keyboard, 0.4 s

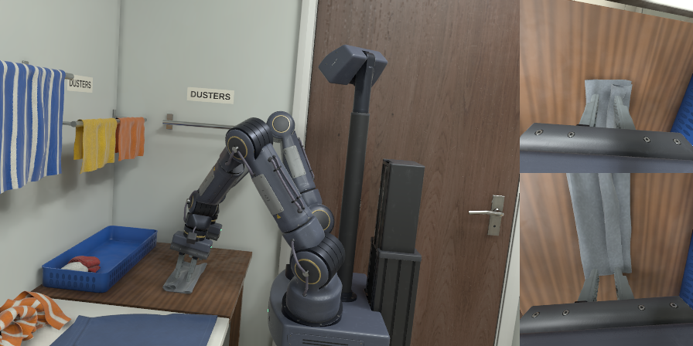R -173 507 1576, -19 98 2, -98 -19 8, 24. L -185 507 1371, -20 98 1, -98 -20 9, 24. Base. Camera 552, 1 13 99, 100 -8 0

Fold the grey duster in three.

R> d16 r8 l5 L> d14 r7 s4 l5
